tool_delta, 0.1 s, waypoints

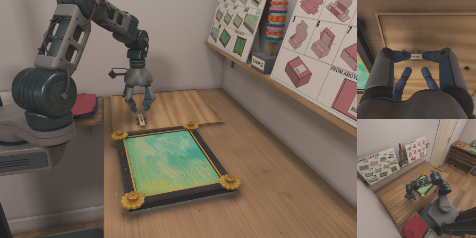R -154 449 1046, 0 100 -1, 52 1 85, 44, tips 0 -32 158, 32 0 157, 0 32 158, -32 0 157. Base. Camera 520, 0 44 90, 100 -1 0

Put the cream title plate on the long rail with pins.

R500499507500500500500t500500500i500500500m500500499r500500501 B500500500
